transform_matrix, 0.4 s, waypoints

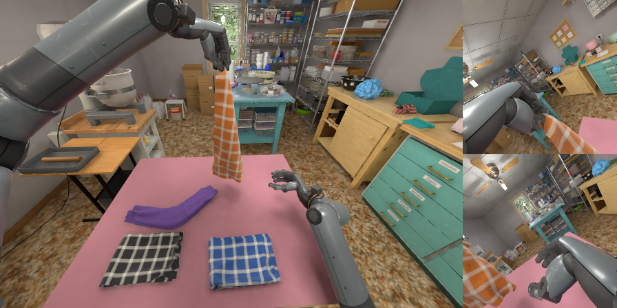R 570 -172 260, 40 87 -28, 91 -42 -1, 40, tips 17 18 123, 26 75 125, 6 75 125, -15 75 121. L 635 27 651, 31 -27 -91, -71 57 -41, 0, tips 17 -48 120, 25 -59 125, 6 -51 122, -13 -51 121. Base. Head 0 37. Camera 137 0 719, 80 0 -60, 0 -100 0
right matrix: 0.126 0.908 0.400 0.570 0.251 -0.420 0.872 -0.172 0.960 -0.010 -0.281 0.260; gripper: 0.040; thumb: 0.017 0.018 0.123; index: 0.026 0.075 0.125; middle: 0.006 0.075 0.125; ring: -0.015 0.075 0.121
left matrix: -0.634 -0.707 0.312 0.635 -0.773 0.573 -0.272 0.027 0.014 -0.414 -0.910 0.651; gripper: 0.000; thumb: 0.017 -0.048 0.120; index: 0.025 -0.059 0.125; middle: 0.006 -0.051 0.122; ring: -0.013 -0.051 0.121
base: 0.000 0.000 0.000
head: -0.001 0.648

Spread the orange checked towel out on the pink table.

right middle: 0.006 0.075 0.124
left matrix: -0.634 -0.707 0.312 0.635 -0.773 0.573 -0.273 0.027 0.014 -0.415 -0.910 0.651; thumb: 0.021 -0.071 0.108; index: 0.023 -0.038 0.116; middle: 0.006 -0.048 0.120; ring: -0.013 -0.052 0.121
